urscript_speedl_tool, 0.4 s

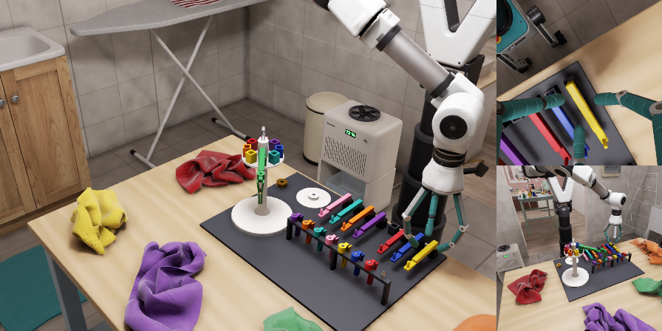R 382 737 854, 0 100 0, -31 0 -95, 43, tips 0 -28 199, 24 14 199, -24 14 200. Base. Camera 803, 0 54 84, 100 0 0

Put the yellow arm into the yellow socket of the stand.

speedl(in_tool([-0.003, -0.001, 0.015, 0.00, 0.00, 0.00]), a=5)
rq_move(197)
set_thumb([0.000, 0.007, -0.001])
set_index([-0.005, -0.003, 0.000])
set_middle([0.007, -0.005, -0.003])
set_base([0.000, 0.000, 0.000])
